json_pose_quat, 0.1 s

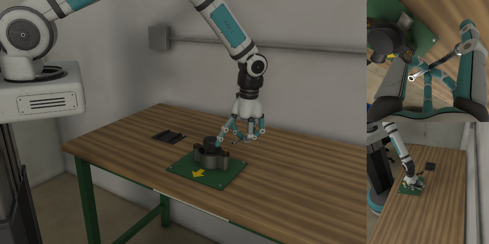R 648 -32 121, -2 4 -100, 37 -93 -5, 8, tips 0 -12 133, 94 -31 143, 7 10 132, -7 10 132, -93 -30 143. Base. Camera 159 -820 546, 31 88 -37, 94 -34 -1
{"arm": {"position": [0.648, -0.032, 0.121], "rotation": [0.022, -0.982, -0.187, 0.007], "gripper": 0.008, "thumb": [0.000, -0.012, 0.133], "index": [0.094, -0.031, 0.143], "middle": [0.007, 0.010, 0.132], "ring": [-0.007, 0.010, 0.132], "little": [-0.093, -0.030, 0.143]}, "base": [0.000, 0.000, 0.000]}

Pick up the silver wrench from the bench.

{"arm": {"position": [0.683, -0.069, 0.094], "rotation": [0.013, -0.949, -0.314, 0.005], "gripper": 0.000, "thumb": [0.000, -0.007, 0.129], "middle": [0.006, 0.008, 0.130], "ring": [-0.007, 0.009, 0.132]}}
